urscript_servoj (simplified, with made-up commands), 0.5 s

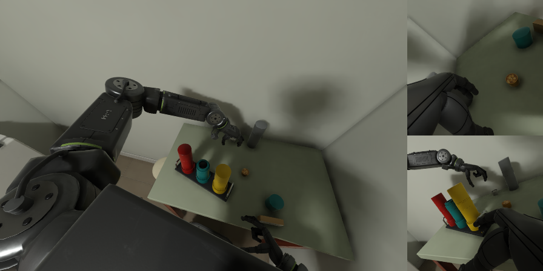R joints -50 14 4 124 94 -54 -21, 198 -87 102, -17 92 -34, 98 18 0, 77, tips 13 -6 105, 20 84 105, 5 84 105, -8 34 55, -18 32 50. L joints 84 35 -110 93 95 -32 -17, 516 54 143, -1 0 -100, -36 93 1, 57, tips 13 -5 104, 20 -74 105, 5 -75 105, -8 -34 55, -18 -33 50. Torso joints 872. Base. Head 23 52. Camera 122 30 676, 57 24 -78, 39 -92 0
right: servoj([-0.8782, 0.2451, 0.0730, 2.1672, 1.6468, -0.9492, -0.3695])
right: rq_move(12)
right: set_thumb([0.013, -0.006, 0.105])
right: set_index([0.020, 0.084, 0.105])
right: set_middle([0.005, 0.084, 0.105])
right: set_ring([-0.008, 0.034, 0.055])
right: set_little([-0.018, 0.032, 0.050])
left: servoj([1.4701, 0.6151, -1.9156, 1.6235, 1.6558, -0.5502, -0.2887])
left: rq_move(74)
left: set_thumb([0.013, -0.005, 0.104])
left: set_index([0.020, -0.074, 0.105])
left: set_middle([0.005, -0.075, 0.105])
left: set_ring([-0.008, -0.034, 0.055])
left: set_little([-0.018, -0.033, 0.050])
set_torso([0.872])
set_base([0.000, 0.000, 0.0000])
set_head([0.4001, 0.8999])

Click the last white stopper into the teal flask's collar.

right: servoj([-0.8780, 0.2448, 0.0730, 2.1658, 1.6478, -0.9497, -0.3712])
right: set_thumb([0.013, -0.006, 0.104])
right: set_ring([-0.008, 0.034, 0.054])
left: servoj([1.4101, 0.4434, -1.9776, 1.3169, 1.3137, -0.4458, 0.3281])
left: rq_move(73)
left: set_thumb([0.013, -0.004, 0.104])
